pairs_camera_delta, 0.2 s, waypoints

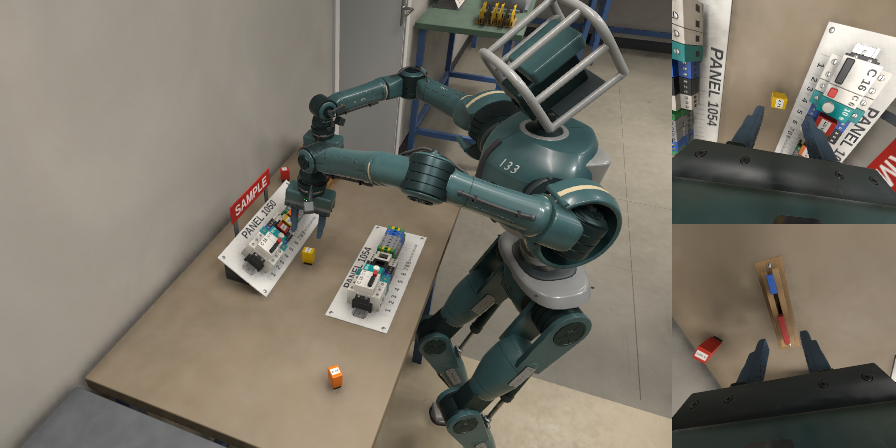R -37 -162 1605, 0 79 62, 92 23 -30, 45. L -71 13 1297, -12 76 63, -95 -26 14, 54. Base. Camera 915, 1 -79 -61

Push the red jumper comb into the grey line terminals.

R: position x=+0 y=+0 z=+0 | L: position x=+0 y=+25 z=+27 rotation rx=+0.1 ry=+0.3 rz=+0.3 grip=-6
